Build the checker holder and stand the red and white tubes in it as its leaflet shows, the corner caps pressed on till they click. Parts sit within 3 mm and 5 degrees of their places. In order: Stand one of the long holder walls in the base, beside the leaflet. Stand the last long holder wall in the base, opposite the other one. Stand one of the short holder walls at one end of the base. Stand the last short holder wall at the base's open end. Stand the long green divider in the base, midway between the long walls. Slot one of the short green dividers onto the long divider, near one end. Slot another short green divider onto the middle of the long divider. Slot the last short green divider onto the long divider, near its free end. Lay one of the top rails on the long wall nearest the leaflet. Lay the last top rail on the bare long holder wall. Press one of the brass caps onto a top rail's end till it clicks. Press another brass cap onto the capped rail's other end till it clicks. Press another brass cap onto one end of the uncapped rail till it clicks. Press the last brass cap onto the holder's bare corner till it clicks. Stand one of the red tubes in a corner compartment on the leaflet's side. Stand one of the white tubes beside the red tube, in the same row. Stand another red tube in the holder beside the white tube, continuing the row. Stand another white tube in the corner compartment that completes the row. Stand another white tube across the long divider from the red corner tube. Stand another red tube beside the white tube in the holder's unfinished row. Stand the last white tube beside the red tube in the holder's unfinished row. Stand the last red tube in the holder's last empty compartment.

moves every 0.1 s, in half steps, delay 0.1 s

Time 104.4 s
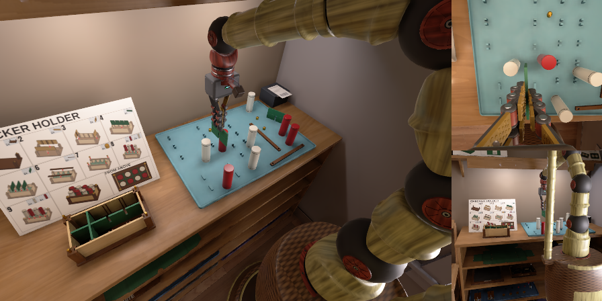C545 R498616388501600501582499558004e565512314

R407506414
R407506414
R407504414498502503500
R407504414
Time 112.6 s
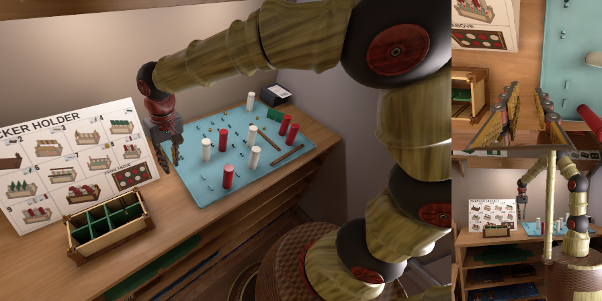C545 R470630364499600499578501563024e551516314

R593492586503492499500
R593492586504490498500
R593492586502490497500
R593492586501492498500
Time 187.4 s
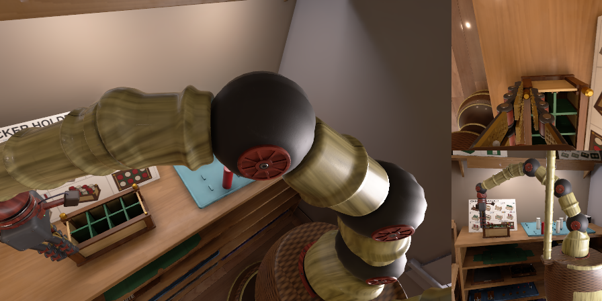C545 R412640297499600501446499584011e513535294

hold
R503496499500500500512
hold
hold
hold
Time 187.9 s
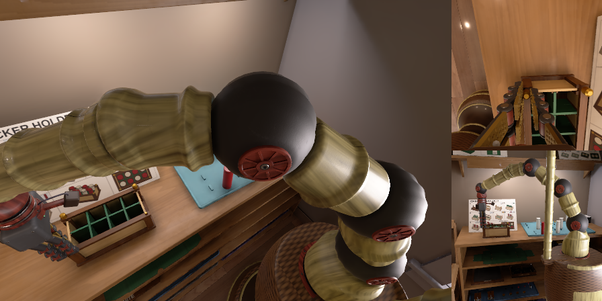C545 R412640297499600501446499584015e513535294

hold
hold
R505490499500500500511
R505474499
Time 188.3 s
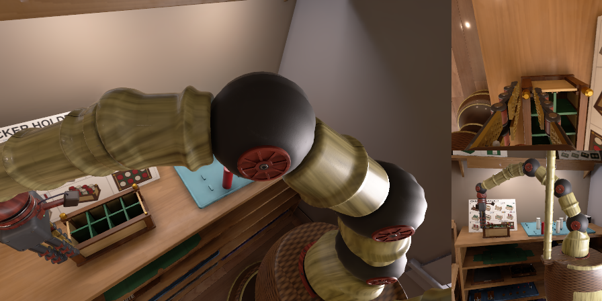C545 R412640297500600501446499584025e513535294

R507464504
R514464520
R527470544
R542472569
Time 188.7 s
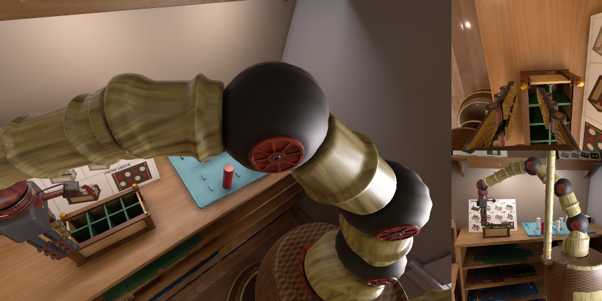C545 R415633302500600501446499584035e517531296

R554472588
R562476600
R563484605
R564490608
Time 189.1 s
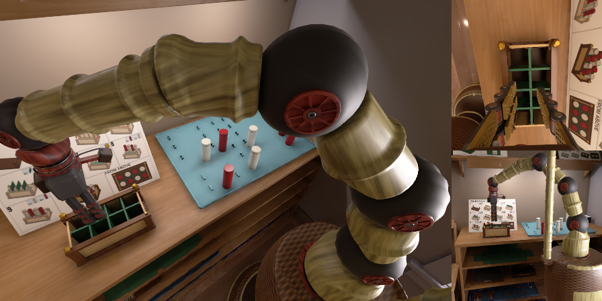C545 R426629320499600500446499584035e524526301

R564496608
R565500606
R567506607501500498500
R565508606
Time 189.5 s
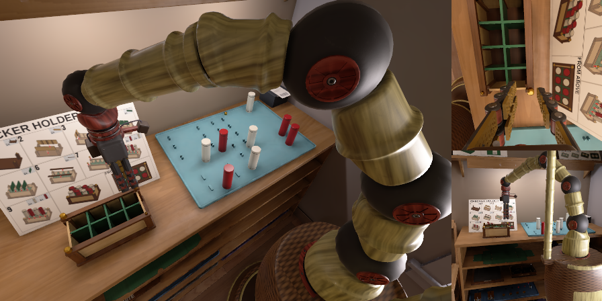C545 R441629347499600500446500584035e534522312

R565512606
R564512608
R564514608
R565514606
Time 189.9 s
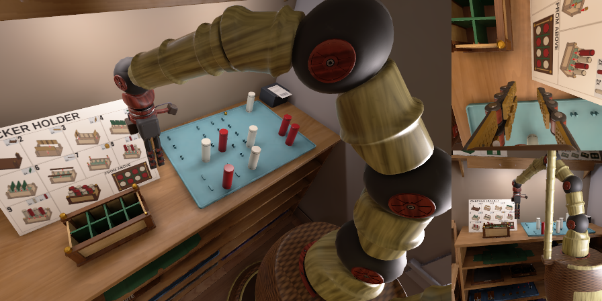C545 R452632368499600500446500584035e538522318

R565514606
R565514606
R565516606501500498500
R564516608
